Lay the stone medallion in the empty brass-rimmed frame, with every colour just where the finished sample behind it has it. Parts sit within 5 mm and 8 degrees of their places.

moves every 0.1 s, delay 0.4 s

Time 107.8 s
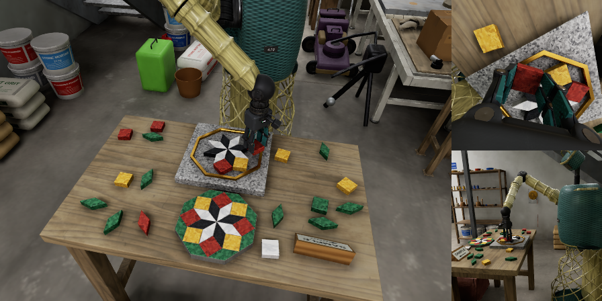C544 R522688456500600500418500443049e438554496

hold
R500502500
R500506500
R500508500
R499508501
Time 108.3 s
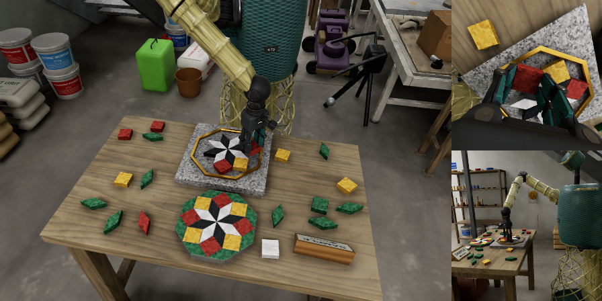C544 R520688456500600500417500444049e436555497

R497507501
R496506501
R498506501
R500506501
hold
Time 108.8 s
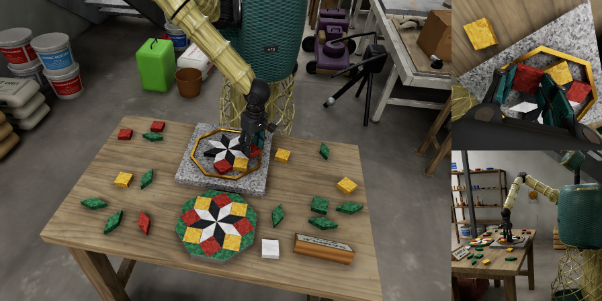C544 R519692456500600501417500444049e437556496

R500501500500500500510
R500500500500500500506
hold
hold
hold
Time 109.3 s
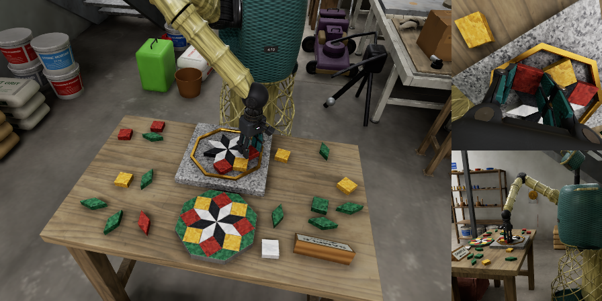C544 R518695457500600501417500444049e437558495

hold
R500495500
R500491500
R501490501
R501493501
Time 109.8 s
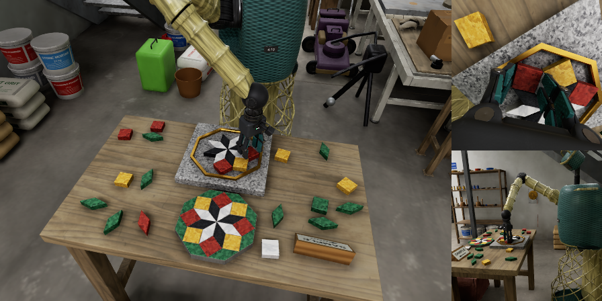C544 R518695457500600501417500444055e437558495

R500496500
hold
R500500500
hold
hold
